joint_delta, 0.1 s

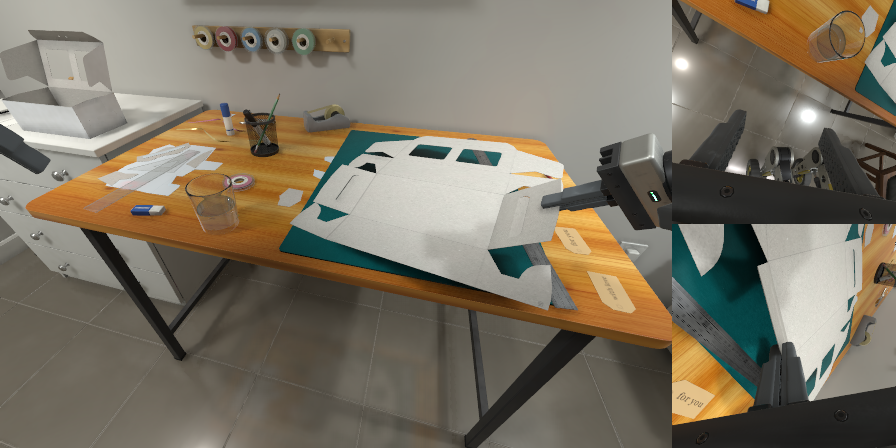R joints 101 89 -97 109 -69 49 -140, 471 -344 864, 58 47 -67, 22 70 68, 0. L joints 71 70 -31 100 -82 107 29, 425 355 959, 29 -29 -91, -8 -96 28, 72. Torso joints 226. Base. Head -2 39. Camera 126 -3 1111, 78 -3 -63, -4 -100 0

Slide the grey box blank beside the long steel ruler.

R483465499381631572312501
